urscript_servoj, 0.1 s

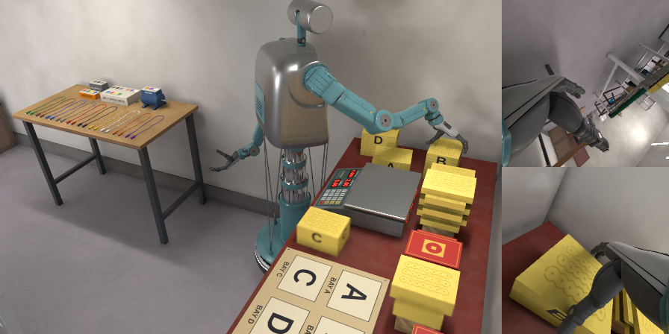R joints 51 14 -34 57 0 -77 65, 631 -286 916, 0 0 -100, 72 -69 0, 96, tips 15 -33 110, 21 126 111, 4 126 112. L joints -10 12 -123 27 112 -49 14, -379 236 740, -92 2 39, 39 1 92, 96, tips 15 12 123, 21 -106 124, 4 -106 125. Torso joints 400. Base. Camera -517 -1718 1933, 14 83 -54, 98 -21 -7
servoj([0.8818, 0.2503, -0.5966, 0.9992, -0.0002, -1.3464, 1.1379]) # right
rq_move(0) # right
set_thumb([0.015, -0.033, 0.110]) # right
set_index([0.021, 0.126, 0.111]) # right
set_middle([0.004, 0.126, 0.112]) # right
servoj([-0.1723, 0.2069, -2.1404, 0.4718, 1.9595, -0.8563, 0.2389]) # left
rq_move(0) # left
set_thumb([0.015, 0.012, 0.123]) # left
set_index([0.021, -0.106, 0.124]) # left
set_middle([0.004, -0.106, 0.125]) # left
set_torso([0.400])
set_base([0.000, 0.000, 0.0000])

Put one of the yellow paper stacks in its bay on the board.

servoj([0.8707, 0.2456, -0.6003, 1.0032, -0.0073, -1.3441, 1.1485]) # right
set_thumb([0.015, -0.022, 0.117]) # right
set_index([0.021, 0.114, 0.120]) # right
set_middle([0.004, 0.113, 0.121]) # right
servoj([-0.1719, 0.2073, -2.1406, 0.4726, 1.9594, -0.8564, 0.2393]) # left
set_base([0.000, 0.000, -0.0001])
